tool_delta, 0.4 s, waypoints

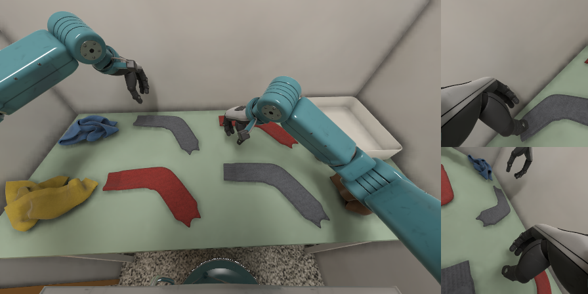R 46 387 346, 0 100 0, -56 1 83, 33, tips 15 23 124, 21 71 125, 4 72 125. L -264 312 467, 0 100 0, -2 0 -100, 38, tips 16 -20 124, 21 -73 126, 4 -74 125. Base. Head 0 52. Camera 1264, 0 79 61, 100 0 0

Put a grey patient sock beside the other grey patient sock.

R614615513499500508501t500500500i500500500m500500500 L452469584500500500501t500500500i500500500m500500500 B500500500
